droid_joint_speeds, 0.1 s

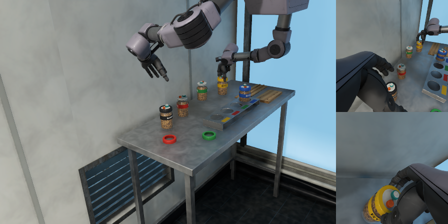R joints -1 0 81 -29 -54 52, 463 -334 115, 1 0 -100, 76 -64 0, 57, tips 12 11 124, 24 83 125, 5 84 125, -12 43 56, -28 40 51. L joints -16 66 116 103 -58 -20, 352 331 322, -30 -40 -87, -77 64 -2, 86, tips 16 3 124, 25 -97 126, 5 -97 126, -15 -97 122, -38 -96 106. Torso joints 742. Base. Camera -513 1259 687, 63 -67 -39, -75 -66 -7

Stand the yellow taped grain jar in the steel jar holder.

[-0.06, 0.00, 0.38, 0.15, -0.25, -0.34, 0.56, 0.000, 0.000, 0.000, 0.000, 0.000, 0.000, 0.000, 0.000, 0.000, 0.000, 0.000, 0.000, 0.000, 0.000, 0.000, 0.02, -0.04, 0.00, -0.03, -0.03, 0.01, 0.10, 0.000, 0.000, 0.000, 0.000, 0.000, 0.000, 0.000, 0.000, 0.000, 0.000, 0.000, 0.000, 0.000, 0.000, 0.000, 0.001, 0.000, 0.000, 0.00]
